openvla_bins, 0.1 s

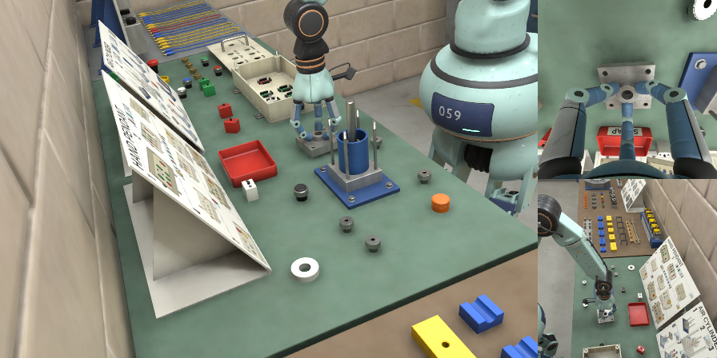R 109 -104 1055, 15 82 55, -16 57 -81, 26, tips 0 -21 146, 18 10 146, -19 11 146. Base. Camera 546, -15 -82 -55

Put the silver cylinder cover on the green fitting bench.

128 128 128 128 128 128 24 128 124 130 133 130 130 123 130 130 128 128 128
